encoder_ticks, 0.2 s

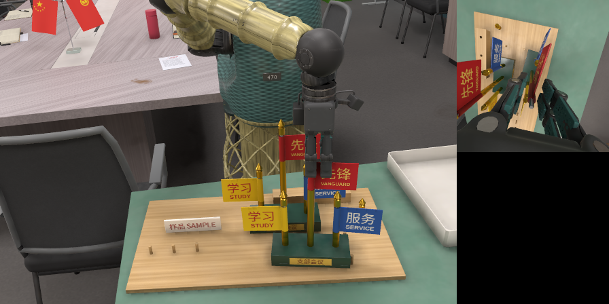R joints 120 5 56 65 -49 -79 -40, 882 83 254, 0 -1 -100, 100 -7 0, 30. Torso joints 559. Base. Camera 1744 -5 765, -87 -9 -48, -6 99 -8
3418,2106,2681,2783,1490,1147,1592,30,559,0,0,2048

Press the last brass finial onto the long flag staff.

3419,2106,2681,2783,1490,1148,1592,30,559,0,0,2048
